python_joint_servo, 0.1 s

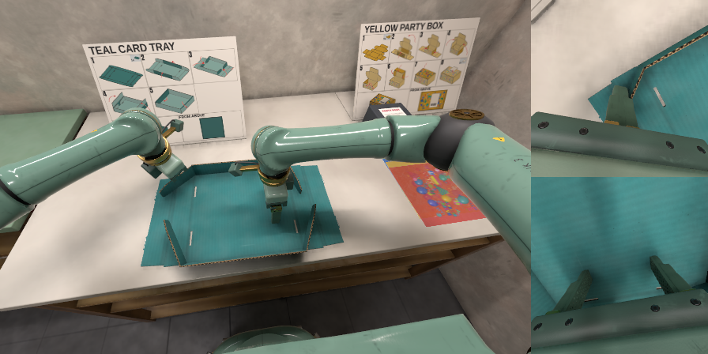R joints 85 23 -96 100 103 -97 20, 453 -69 795, 0 -1 -100, 100 -2 0, 89. L joints 74 37 -76 92 89 -97 37, 567 190 810, 21 -1 -98, -70 -70 -14, 0. Torso joints 266. Base. Head -8 53. Camera 169 -10 1292, 60 -8 -80, -14 -99 0
right.servo_j([1.480, 0.408, -1.683, 1.748, 1.791, -1.696, 0.341])
right.gripper.move(0.089)
left.servo_j([1.295, 0.638, -1.324, 1.604, 1.550, -1.689, 0.654])
left.gripper.move(0.000)
torso.move(0.266)
base.move(0.000, 0.000, 0.000)
head.move(-0.138, 0.924)

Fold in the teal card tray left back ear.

right.servo_j([1.468, 0.405, -1.689, 1.739, 1.773, -1.690, 0.340])
left.servo_j([1.306, 0.609, -1.350, 1.670, 1.567, -1.740, 0.765])
head.move(-0.140, 0.924)
